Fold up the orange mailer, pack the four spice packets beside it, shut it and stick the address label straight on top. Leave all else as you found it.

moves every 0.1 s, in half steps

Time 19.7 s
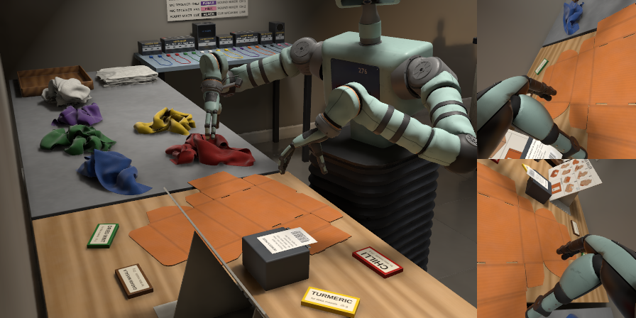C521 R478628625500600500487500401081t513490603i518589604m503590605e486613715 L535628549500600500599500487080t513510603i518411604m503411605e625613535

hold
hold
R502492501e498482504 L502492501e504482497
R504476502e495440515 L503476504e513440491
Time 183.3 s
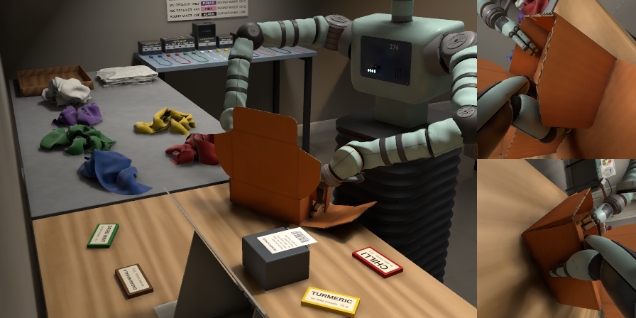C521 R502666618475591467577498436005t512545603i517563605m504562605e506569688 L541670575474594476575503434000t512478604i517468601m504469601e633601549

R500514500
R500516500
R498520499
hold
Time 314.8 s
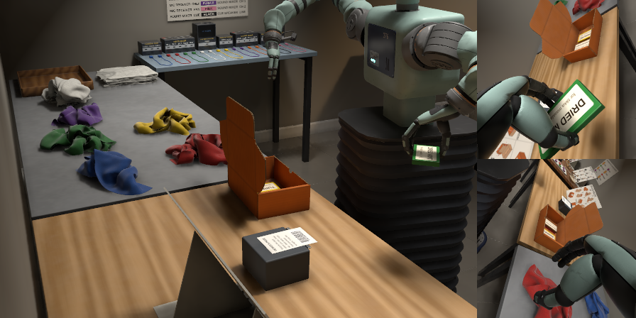C521 R526606711491600498492497400050t513508604i518571605m503571605e585533769 L597609525495600491593502465050t512492604i517430605m503429605e689575543

L378538520497542501500e396554401
L382538527497544501500e395524412
L390538537496544503500
L397536545496542503500
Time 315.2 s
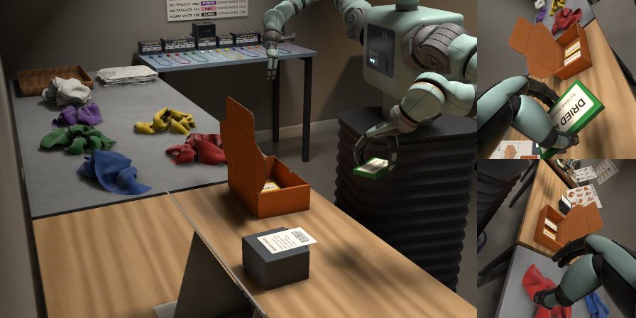C521 R525606710492600498492498400050t513508604i518571605m503571605e585532769 L571619532492599492577501436050t512492604i517430605m503429605e666583524

L407536549498542504500
L414536553498542504500
L418538557499534502500e394532477
L423540566502524501500
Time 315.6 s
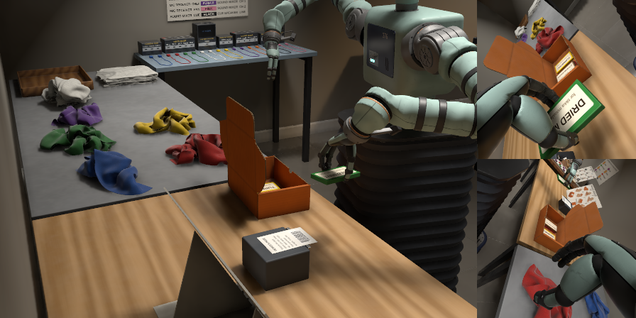C521 R526606711491600498492498400050t513508604i518571605m503571605e585532769 L552628544490599493556500417050t512492604i517430605m503429605e641586515

L428542579503518499500
L431542591504516497500
L434538599504516497500e399564528
L439532602504516497500e403564539
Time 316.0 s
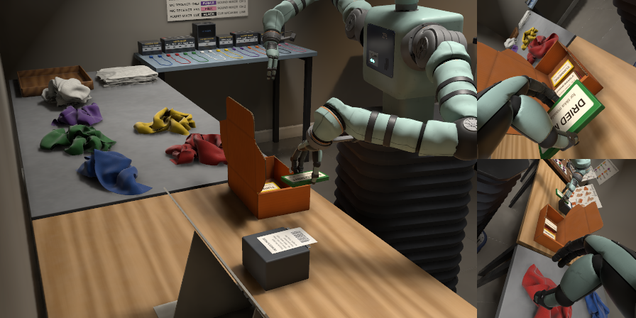C521 R525606710492600498492498400050t513508604i518571605m503571605e585532769 L537638564493600496545500411050t512492604i517430605m503429605e619598517

L444526602503514499500
L445518600503510499500
L446514601502508501500
L451512601
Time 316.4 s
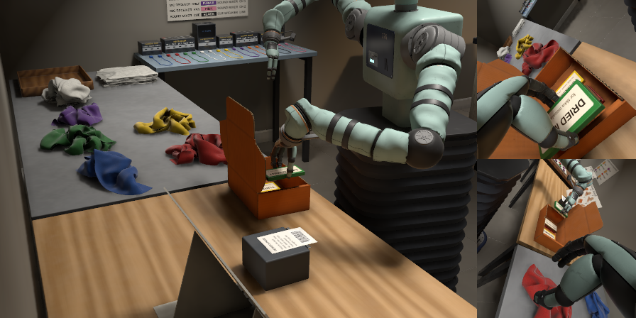C521 R525606711492600498492498400050t513508604i518571605m503571605e585532769 L525643585494600497538499408050t512492604i517430605m503429605e599607527

L453510602502504501500e428532566
L455506602502504501500
L458504604501504503500
L463502598
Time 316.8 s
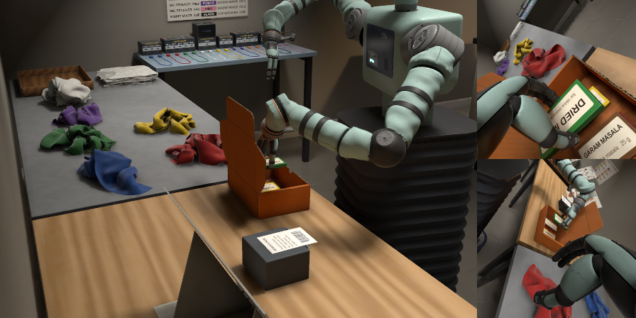C521 R525606711492600498492498400050t513508604i518571605m503571605e585532769 L515645607494600497535499407050t512492604i517430605m503429605e583612542

L478498561502502501500
hold
L504498502
hold
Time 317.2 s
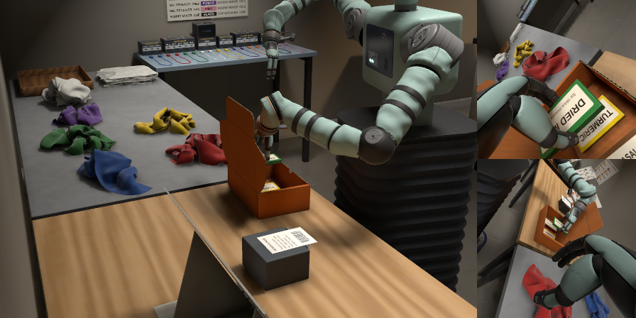C521 R525606711492600498492497400050t513508604i518571605m503571605e585532769 L513645613494600498535500406050t512492604i517430605m503429605e578612547

hold
hold
L500524504
L501550507t502484499m500505500
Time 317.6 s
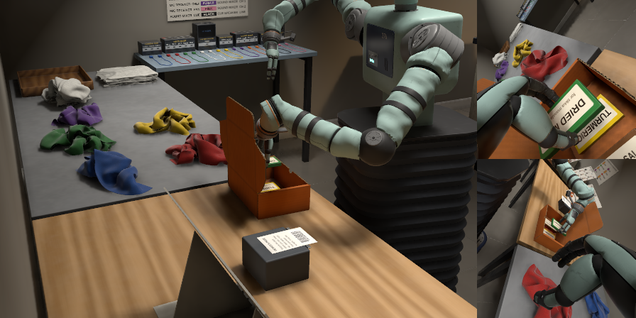C521 R525606711492600498492497400050t513508604i518571605m503571605e585532769 L512649613494600498535500406050t512492604i517430605m503429605e579613548

L500562504
L502562501e519528525
L503554499
L504544497
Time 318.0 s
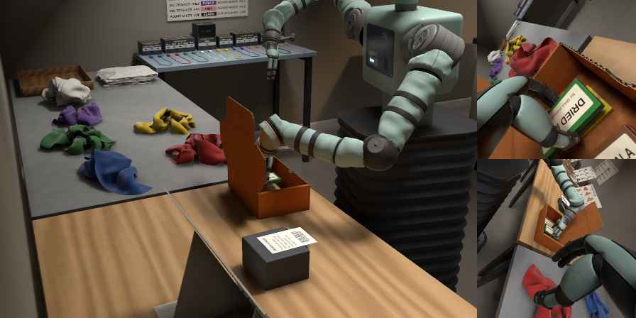C521 R525606711492600498492497400050t513508604i518571605m503571605e585532769 L512661614494600498535500406050t513492605i517430605m503429606e582619553

L503532499
L503520499
L503508499
hold
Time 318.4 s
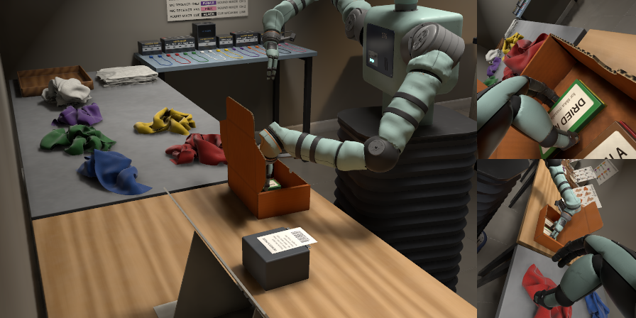C521 R525606711492600498492497400050t513508604i518571605m503571605e585532769 L512667614494600498535500406050t513493605i517430605m503429606e583620554

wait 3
L502496496
hold
hold
Lt500484498
hold
hold
Lt500492500i500505500m500503500
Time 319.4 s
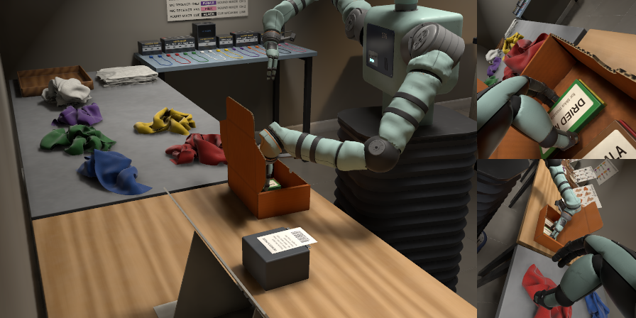C521 R525606711492600498492497400050t513508604i518571605m503571605e585532769 L512667614494600498535500406051t512493604i517429605m503429606e583620554

Lt501500500i500501500m500501500
Lt500501500i500499500m500499500
Lt500501500i500498500m500498500
Lt500501500i500498500m500497500
Lt500502500i500497500m500497500
Lt500505500i500495500m500495500
